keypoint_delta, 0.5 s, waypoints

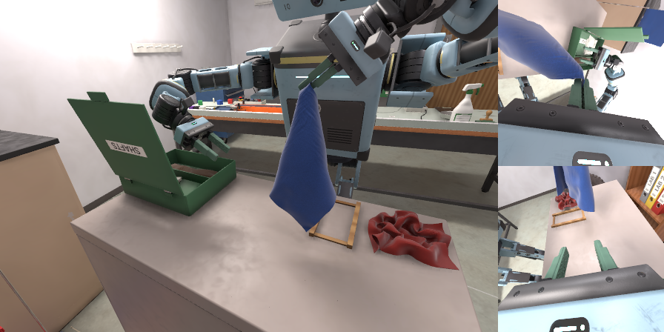R -95 241 594, 75 51 -42, -48 0 -88, 49. L 113 62 478, -67 64 37, -60 -76 24, 2. Base. Camera 420, -2 44 90, 100 5 0

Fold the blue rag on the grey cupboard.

R500500500 L500500500497496501502503499 B500500500
